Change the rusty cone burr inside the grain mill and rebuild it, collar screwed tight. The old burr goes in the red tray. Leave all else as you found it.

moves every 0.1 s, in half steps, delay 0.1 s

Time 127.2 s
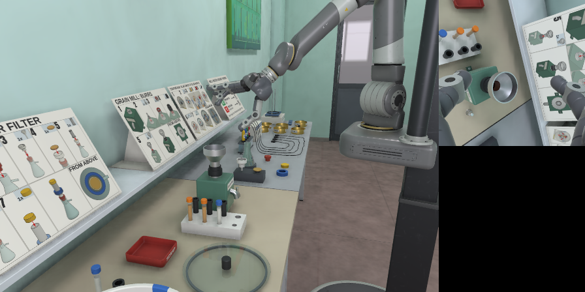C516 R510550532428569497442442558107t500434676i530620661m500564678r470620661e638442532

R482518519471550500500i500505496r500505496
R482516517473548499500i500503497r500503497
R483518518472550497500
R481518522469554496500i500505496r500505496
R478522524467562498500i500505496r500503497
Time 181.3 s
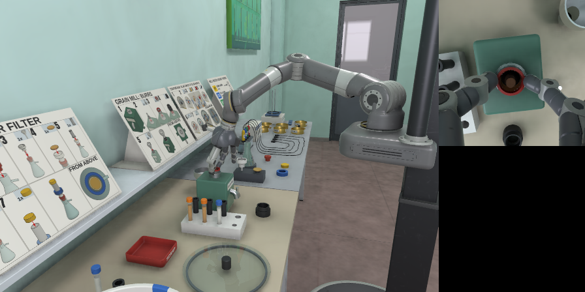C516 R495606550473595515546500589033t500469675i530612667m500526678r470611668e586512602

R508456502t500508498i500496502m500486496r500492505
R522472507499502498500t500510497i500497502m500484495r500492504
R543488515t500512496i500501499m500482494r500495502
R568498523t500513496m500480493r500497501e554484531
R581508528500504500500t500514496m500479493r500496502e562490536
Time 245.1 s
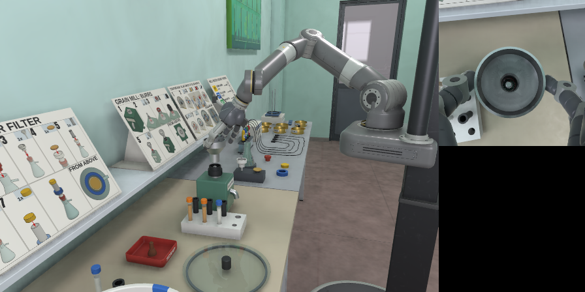C516 R496581550450583526547500589082t500444676i530599675m500549678r470594676e596489598

R501512497
R500506500
hold
hold
hold
R502502503
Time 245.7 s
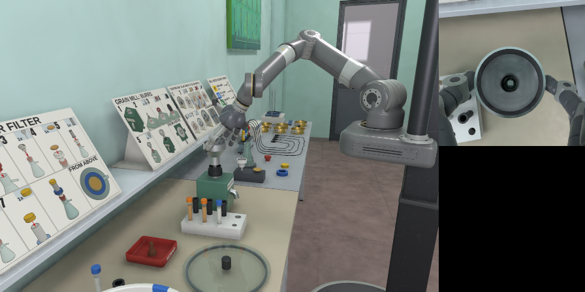C516 R496583550450583526546500589082t500444676i530599675m500549678r470594676e594490598

R502504506
R501508504
R500510500
R499510498
R500508500
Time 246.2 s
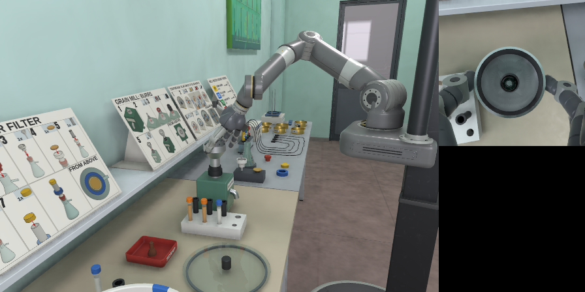C516 R496585550450583526546500589082t500444676i530599675m500549678r470594676e594491598

R500510500
R502510499
R502508499e496512505
R500504500e499510506
hold
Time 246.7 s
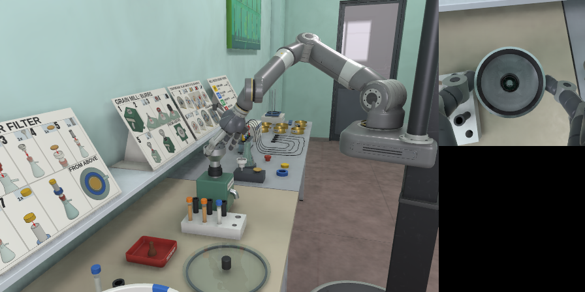C516 R496588550450583526546500589082t500444676i530599675m500549678r470594676e593493599

hold
hold
Rm500477496
R501502502t500507500m500489499
Rt500499500m500500501
R502500499t500498500m500502500
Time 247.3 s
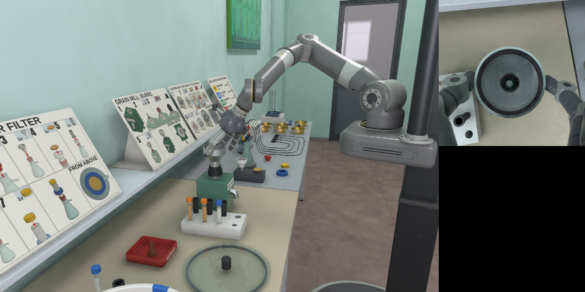C516 R496588550450583526546500589083t500443676i530599675m500550678r470594676e593494599

Rt500497500m500503500
Rt500497501m500503500
R500498500t500489501i500508495m500511500r500510495
R500486500t500487500i500514491m500514500r500519489
R500474500i500519487r500520488
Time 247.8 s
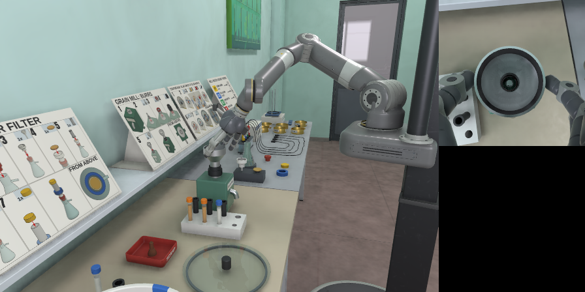C516 R496588550450583526546500589090t500440677i530600675m500554678r470595676e593493599

R503470498i500515489r500519488
R509470496t500499499i500511491r500513491
R516462492t500502499i500507494r500508494e519476497
R521452488r500504497e524472496
R521450488t500502500e524468493
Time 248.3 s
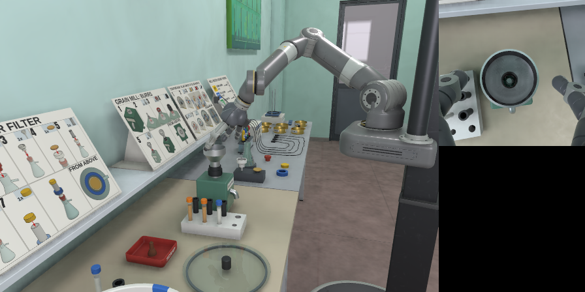C516 R498579549450583526546500589114t500429676i530622659m500566678r470623659e597488598

R518456491t500501500i500501499
R513468494r500502498
R509480496
R505488497
hold
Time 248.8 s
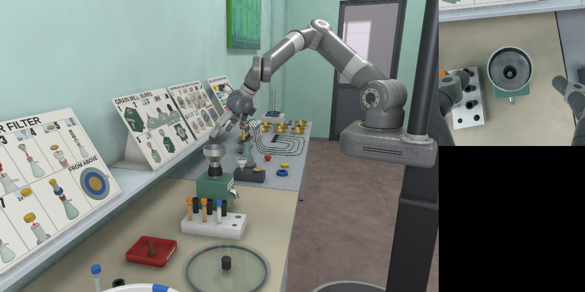C516 R502569547450583526546500589112t500431676i530624657m500566678r470623659e603480596

hold
hold
hold
hold
hold
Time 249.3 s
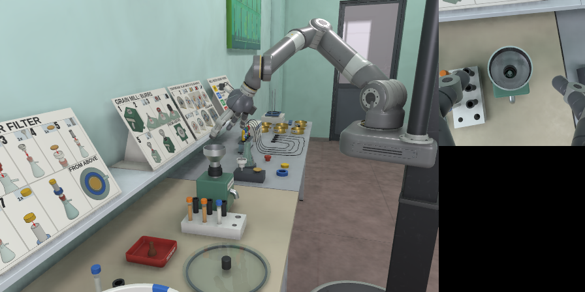C516 R502568547450583526546500589112t500431676i530624657m500566678r470623659e603480596

hold
hold
hold
hold
hold
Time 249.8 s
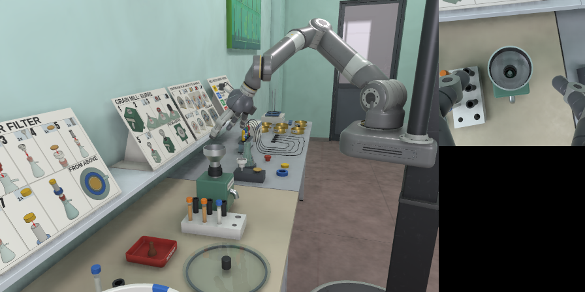C516 R502568547450583526546500589112t500431676i530624657m500566678r470623659e603480596

done
